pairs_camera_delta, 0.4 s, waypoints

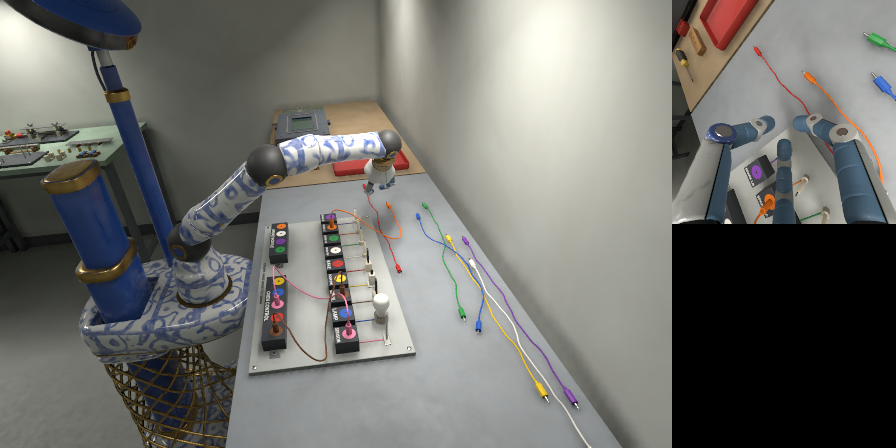R 126 -123 1280, -4 34 94, 39 87 -30, 25, tips 0 -21 147, 18 10 146, -18 11 147. Base. Camera 702, -7 -85 -52

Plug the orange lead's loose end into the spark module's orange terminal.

position x=+54 y=+34 z=+81 rotation rx=+16.2 ry=+16.1 rz=+20.8 grip=+1 thumb thumb_x=+0 thumb_y=+0 thumb_z=+0 index index_x=+1 index_y=+0 index_z=+1 middle middle_x=+0 middle_y=+0 middle_z=+0 | base forward=+0 left=+0 turn_left=+0.0
